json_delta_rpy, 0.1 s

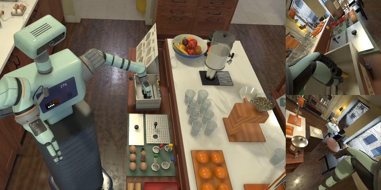R 430 -181 737, 0 0 -100, 100 0 0, 81, tips 13 -10 103, 18 89 104, 3 90 105. L 56 591 104, -1 -1 -100, -100 7 1, 31, tips 13 -17 105, 18 -61 106, 4 -61 105. Base. Camera 880 -260 1420, -47 47 -74, 66 75 5

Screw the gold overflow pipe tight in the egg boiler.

{"right": {"position": {"x": 0.0, "y": -0.4, "z": 0.0}}, "left": {"position": {"x": -0.6, "y": 0.0, "z": 0.5}, "rotation": {"roll": -0.2, "pitch": 0.1, "yaw": 11.0}}}
